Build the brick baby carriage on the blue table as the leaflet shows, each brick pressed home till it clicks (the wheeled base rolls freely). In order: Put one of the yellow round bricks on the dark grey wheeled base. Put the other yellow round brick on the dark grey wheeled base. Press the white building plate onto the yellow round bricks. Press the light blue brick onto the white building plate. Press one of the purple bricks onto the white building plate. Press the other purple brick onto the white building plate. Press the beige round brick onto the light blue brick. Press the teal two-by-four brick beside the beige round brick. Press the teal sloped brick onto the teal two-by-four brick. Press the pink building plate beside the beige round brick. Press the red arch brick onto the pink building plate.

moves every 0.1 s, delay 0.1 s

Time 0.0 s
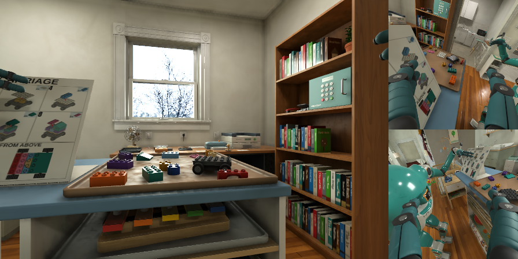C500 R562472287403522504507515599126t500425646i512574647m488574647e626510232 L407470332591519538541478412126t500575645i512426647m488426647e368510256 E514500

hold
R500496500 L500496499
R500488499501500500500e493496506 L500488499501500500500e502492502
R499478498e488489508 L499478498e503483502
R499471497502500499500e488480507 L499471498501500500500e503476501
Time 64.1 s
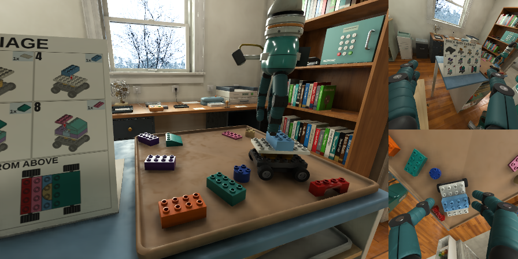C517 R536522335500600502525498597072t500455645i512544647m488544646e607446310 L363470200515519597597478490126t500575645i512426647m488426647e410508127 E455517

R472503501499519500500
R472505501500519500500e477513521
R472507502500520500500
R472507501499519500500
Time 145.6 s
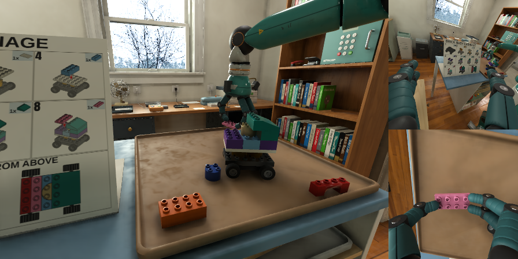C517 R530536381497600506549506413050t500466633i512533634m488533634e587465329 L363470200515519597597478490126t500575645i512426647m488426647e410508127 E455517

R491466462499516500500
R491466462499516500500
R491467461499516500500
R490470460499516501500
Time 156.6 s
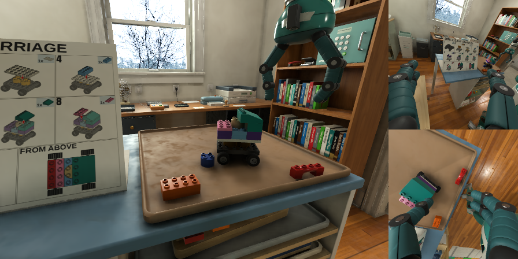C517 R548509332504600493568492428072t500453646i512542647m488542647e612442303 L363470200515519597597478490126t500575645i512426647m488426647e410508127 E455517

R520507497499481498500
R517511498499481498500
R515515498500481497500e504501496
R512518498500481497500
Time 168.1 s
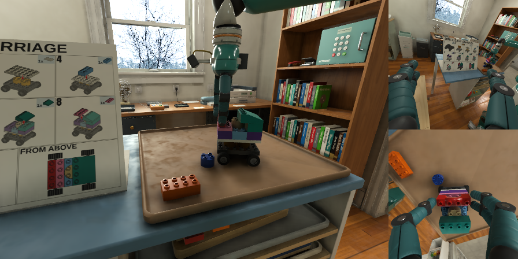C517 R516523351499600499510501599067t500457646i512541647m488542647e588458327 L363470200515519597597478490126t500575645i512426647m488426647e410508127 E455517

R500498500
R500491500
R502483500i500499500
R509481499
R517483498
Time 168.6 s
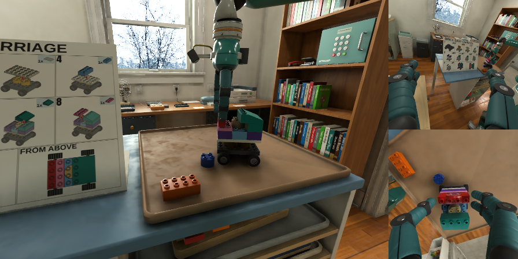C517 R517519350499600499510501599068t500457645i512542647m488542647e588457327 L363470200515519597597478490126t500575645i512426647m488426647e410508127 E455517

R523490498501500499500
R524497499501504499500
R515501499500522499500
R505500499499541500500
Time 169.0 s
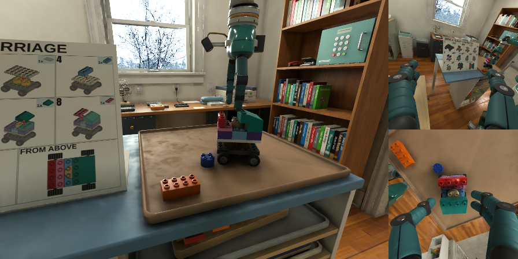C517 R525515350499600500512500599068t500457645i512541647m488542647e595453322 L363470200515519597597478490126t500575645i512426647m488426647e410508127 E455517

R500500500499551500500
R500500500499553500500
R500500500499553500500e499497499 Le500500500
R500500500499553500500
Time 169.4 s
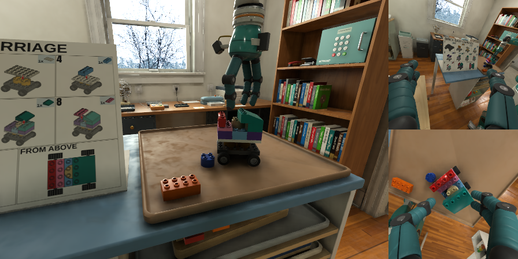C517 R527515350500600500572500569068t500457645i512541647m488542647e596453321 L363471200515519597597478490126t500575645i512426647m488426647e410508127 E455517

R499500500499553501500
R500501500499550500500
R500500500499532500500
hold
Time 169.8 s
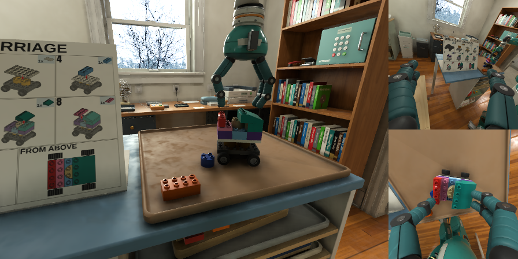C517 R527515350500600500600500500068t500457645i512541647m488542647e596452321 L363470200515519597597478490126t500575645i512426647m488426647e410508127 E455517

hold
hold
R500506501501500498500
R500512501501500496500
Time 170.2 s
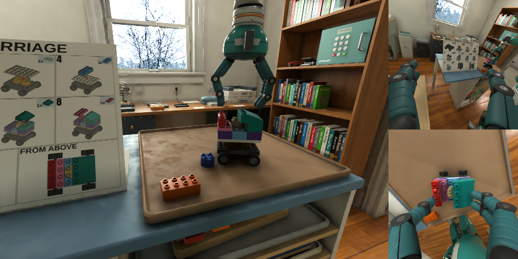C517 R526515350500600500599500490068t500457645i512541647m488542647e596452321 L363470200515519597597478490126t500575645i512426647m488426647e410508127 E455517

R500511500
R500506500
R500503500
R500503500
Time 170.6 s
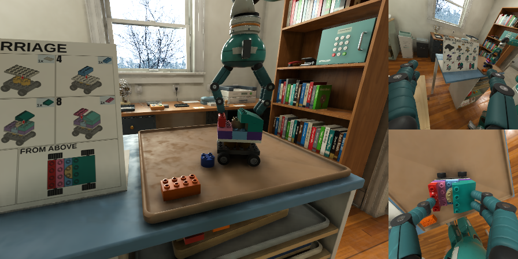C517 R527518350503600500599497490068t500457645i512541647m488542647e594454323 L363470200515519597597478490126t500575645i512426647m488426647e410508127 E455517

R500504500
R500506500
R500508500499500499500
R500510500499500498500t500501500
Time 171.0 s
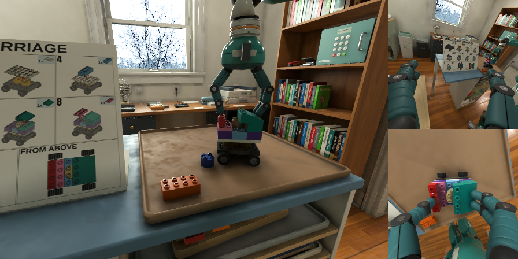C517 R526520350503600501599498490068t500457645i512541646m488542646e594454323 L363470200515519597597478490126t500575645i512426647m488426647e410508127 E455517

R500513500499500497500i500501500
R501515500
R502516500500500500500m500498501
R503515500500500502500i500499501m500497501
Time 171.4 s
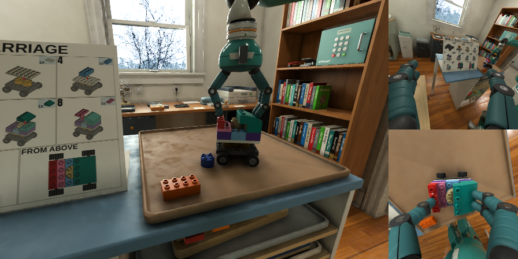C517 R526520350504600501599496490069t500457645i512543646m488543646e593455324 L363471200515519597597478490126t500575645i512426647m488426647e410508127 E455517

Rt500500501
Rm500496501
Ri500497502
Rt500502502m500495502
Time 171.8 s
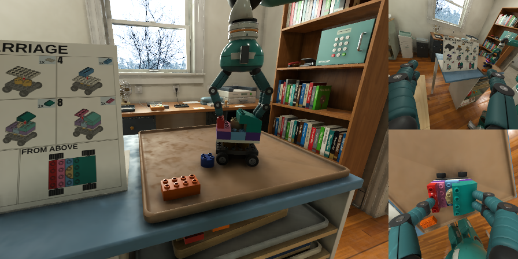C517 R526520350503600501599497490071t500456645i512544646m488544646e594455324 L363471200515519597597478490126t500575645i512426647m488426647e410508127 E455517

hold
Rt500504501i500495500m500495502
Ri500495500m500495502
Rt500505501m500495502
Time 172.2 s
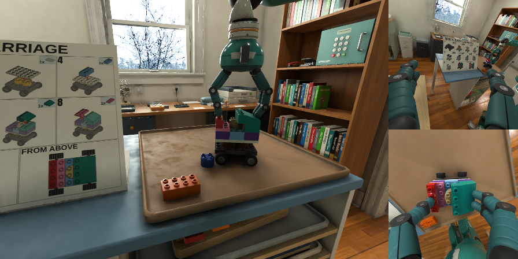C517 R526520350502600501599498490071t500455646i512543648m488543646e594454324 L363471200515519597597478490126t500575645i512426647m488426647e410508127 E455517

R503511501t500506501m500494502
R504507500i500494499
R510507500t500507500
R518507499i500494499
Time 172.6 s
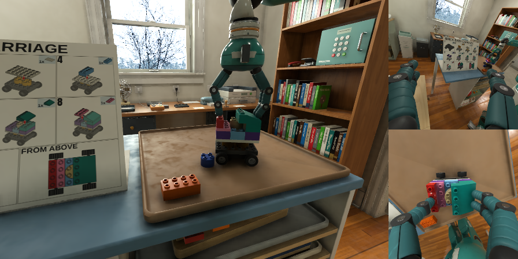C517 R526520350503600500599498490071t500455646i512543647m488542647e594454323 L363471200515519597597478490126t500575645i512426647m488426647e410508127 E455517

R525507498t500507499
R529507497m500494500
R529508498t500506500m500494500
R527508498i500497500m500494500
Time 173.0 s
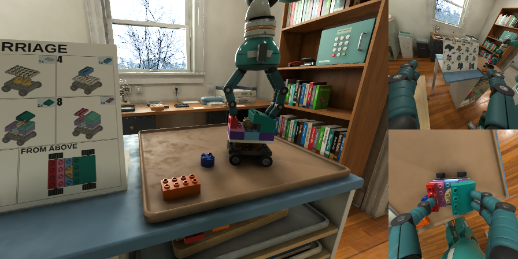C517 R535520349503600501599497490067t500457646i512540647m488542647e601451318 L363470200515519597597478490126t500575645i512426647m488426647e410508127 E455517

R524508498t500506500
R518508499i500498500m500494500
R511508500
hold
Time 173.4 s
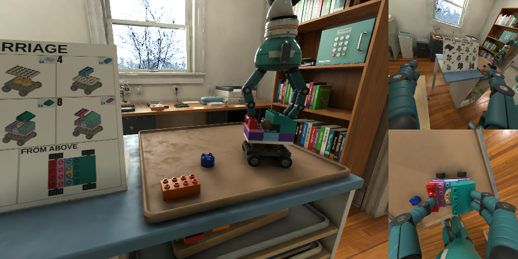C517 R545520348503600501599497490067t500457646i512540646m488542647e607447311 L363470200515519597597478490126t500575645i512426647m488426647e410508127 E455517

Ri500499500m500493499
hold
hold
hold
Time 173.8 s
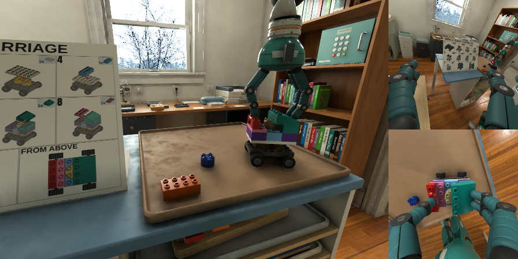C517 R546520348503600501599497490067t500457646i512540646m488542647e608447311 L363470200515519597597478490126t500575645i512426647m488426647e410508127 E455517

hold
Ri500499501
R501506501i500500501
R501502501500500500500
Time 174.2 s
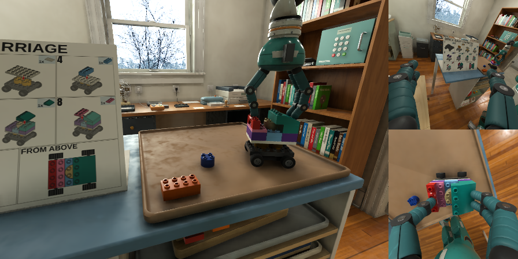C517 R546520348503600501599498490067t500457646i512541646m488542647e608447311 L363470200515519597597478490126t500575645i512426647m488426647e410508127 E455517

R500495500t500502500i500494501m500492500
R497485499501501500500t500500499i500488500m500487500
R492479498500504500500t500501500i500493500m500499500
R486484497500510500500t500506500i500499499m500499500
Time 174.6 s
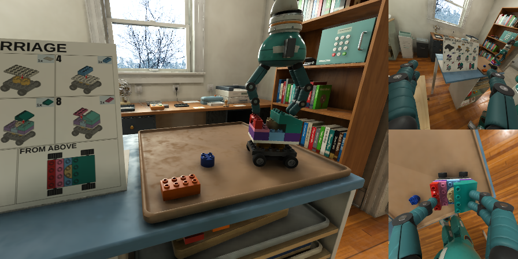C517 R545517347503600501599497490058t500460645i512536647m488534647e608446310 L363470200515519597597478490126t500575645i512426647m488426647e410508127 E455517

R482493498500516500500t500504500i500496499m500496500
R481499497499519500500t500505500m500495500
R481501497499519501500t500505500i500496500
R480502496500519501500t500505500m500498500
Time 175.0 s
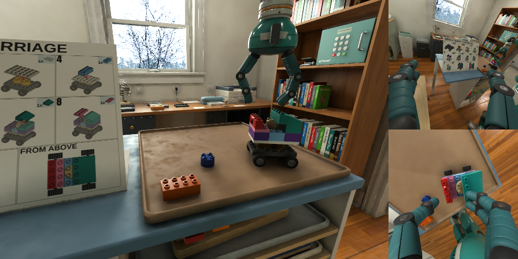C517 R539512346503600501595498470049t500464645i512531646m488531647e604448314 L363470200515519597597478490126t500575645i512426647m488426647e410508127 E455517

R480503496500519500500t500501500i500500501m500499500
R481505497499519500500t500503499i500497499m500496499
R482506497499519501500t500501500i500499500m500499500
R482506497500519501500t500504500i500497500m500498500e487503509 Le500501500
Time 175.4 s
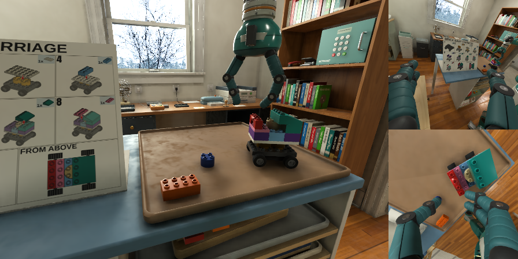C517 R530513345502600500583498444043t500468645i512529647m488528646e599451319 L363470200515519597597478490126t500575645i512426647m488426647e410508127 E455517

R482507497500519500500t500507499i500496499m500496499
R482509497500519500500t500501500i500501500m500501500
R484511497500520500500
R486514498500520501500t500497501
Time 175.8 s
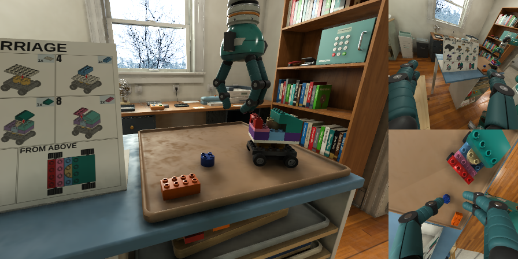C517 R523516344502600500567499425035t500473645i512526646m488526646e593453323 L363470200515519597597478490126t500575645i512426647m488426647e410508127 E455517

R488516498500519501500
R489516498500519500500
R489516498500519500500
R489517498500519501500
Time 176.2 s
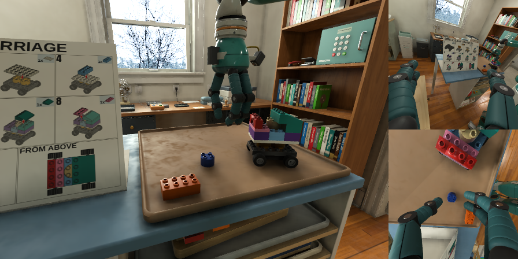C517 R517522342501600500539500408041t500471646i512528646m488528646e589456326 L363470200515519597597478490126t500575645i512426647m488426647e410507127 E455517

R489517498500519501500
R489517498500519500500
R489517498500519500500
R489516498500519500500
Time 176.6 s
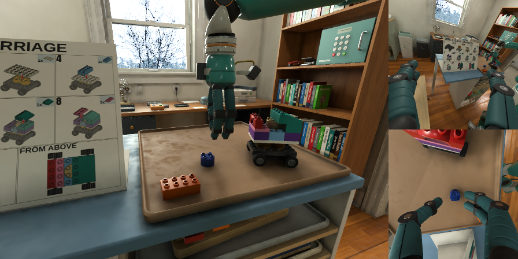C517 R512529342500600500512500401041t500471646i512528646m488528646e584459329 L363470200515519597597478490126t500575645i512426647m488426647e410508127 E455517

R490514498500517500500
R494509499500510501500
hold
hold
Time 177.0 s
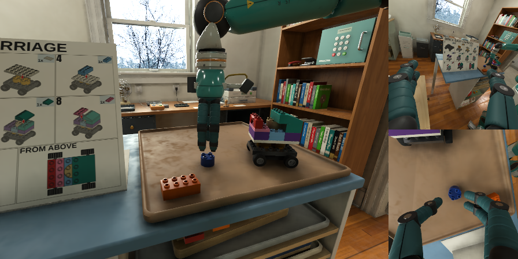C517 R508535341500600500489500401041t500471646i512528646m488528646e581462331 L363470200515519597597478490126t500575645i512426647m488426647e410508127 E455517

hold
R500510499500500499500e497500501
R500519498
R499520499
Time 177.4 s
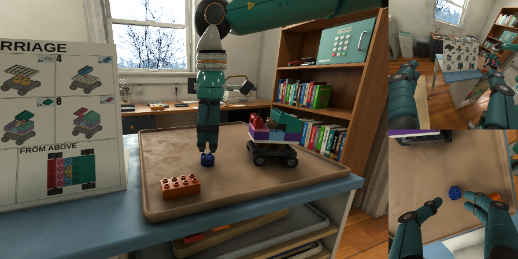C517 R508535341500600500488500401041t500471646i512528646m488528646e581462331 L363470200515519597597478490126t500575645i512426647m488426647e410508127 E455517

R500516500
R500510500
hold
hold
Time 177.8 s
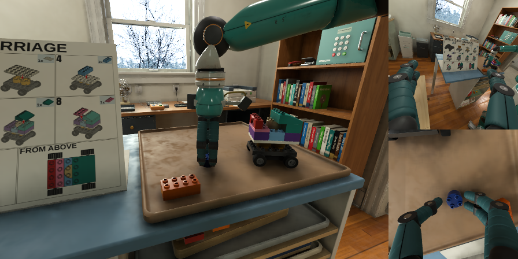C517 R508544340501600500488500401041t500471646i512528646m488528646e579465331 L363470200515519597597478490126t500575645i512426647m488426647e410508127 E455517

Rt500505500i500496500m500496500
hold
Rt500505500i500496500m500496500
Rt500505500i500496500m500496500
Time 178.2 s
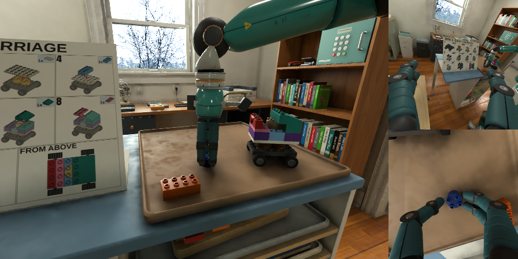C517 R508544340501600500488500401033t500475646i512525646m488525646e579465331 L363470200515519597597478490126t500575645i512426647m488426647e410508127 E455517

Rt500505500i500496500m500496500
Rt500505500i500496500m500496500
Rt500501500i500496500m500496500
Rt500503499i500498500m500499500
Rt500508497i500495499m500495499
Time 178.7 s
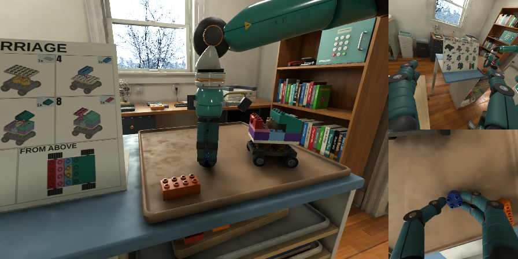C517 R508544340501600500489500401026t500478646i512522647m488521647e579465331 L363470200515519597597478490126t500575645i512426647m488426647e410508127 E455517

Rt500514495i500492497m500492497
Ri500491497m500491497
Rt500513496i500490497m500490497
Rt500513495
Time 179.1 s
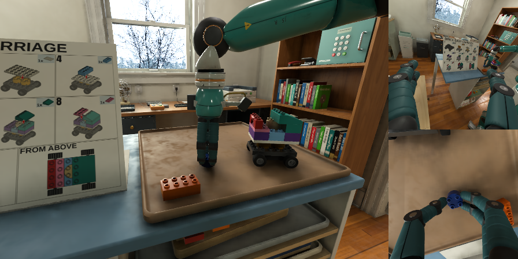C517 R508544340501600500488500401024t500481645i512521646m488521646e579465331 L363470200515519597597478490126t500575645i512426647m488426647e410508127 E455517

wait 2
R506494498
R514489496500499500500
R522491494500497500500
R527499492500497500500
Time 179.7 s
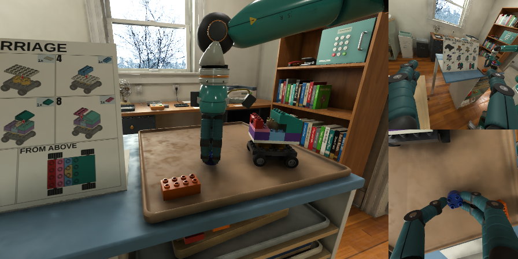C517 R511541340500600500489500401023t500481645i512521646m488521646e582463330 L363470200515519597597478490126t500575645i512426647m488426647e410508127 E455517

R521507494500498501500
R511511497499498500500
R503509499
R500503500500500500500
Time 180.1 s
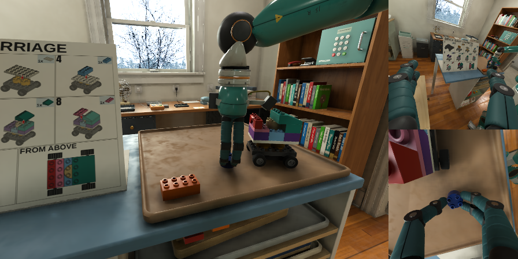C517 R519543337500600500493500400023t500481645i512521646m488521646e589461327 L363470200515519597597478490126t500575645i512426647m488426647e410508127 E455517

R500500500
hold
hold
hold
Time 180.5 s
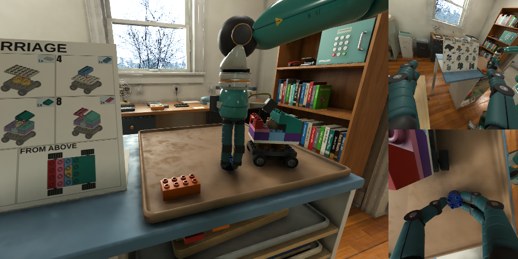C517 R519544337500600500493500400023t500481645i512521646m488521646e589461327 L363470200515519597597478490126t500575645i512426647m488426647e410508127 E455517

Rt500509497i500492498m500492498
Rt500503499i500497499m500497499
Rt500499500i500501500m500501500
Rt500498500i500502500m500502500
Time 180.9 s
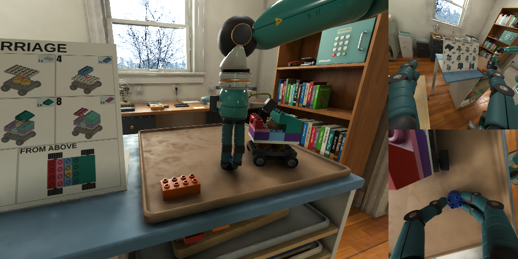C517 R519544337500600500493500400024t500480645i512521646m488521646e589461327 L363470200515519597597478490126t500575645i512426647m488426647e410508127 E455517

Rt500497500i500503500m500503500
Rt500497500i500504500m500504500
hold
Rt500497500i500501500m500501500
R500498500t500497500
